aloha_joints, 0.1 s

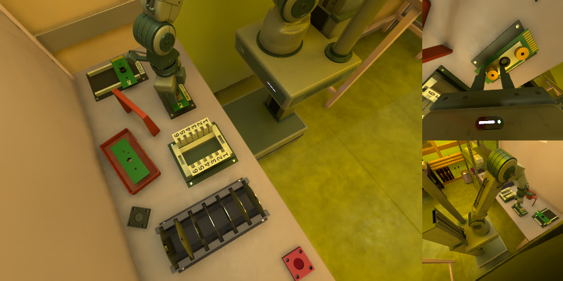R joints 15 26 24 119 -18 38 -125, 487 37 909, 0 -1 -100, -56 -83 0, 33. Torso joints 508. Base. Camera 546 428 1440, -15 -35 -93, -88 47 -4
[0.266, 0.450, 0.425, 2.083, -0.310, 0.665, -2.179, 0.30, 0.508, 0.000, 0.000, 0.000]

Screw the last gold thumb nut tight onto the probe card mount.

[0.347, 0.472, 0.527, 2.078, -0.383, 0.685, -2.506, 0.00, 0.508, 0.000, 0.000, 0.000]
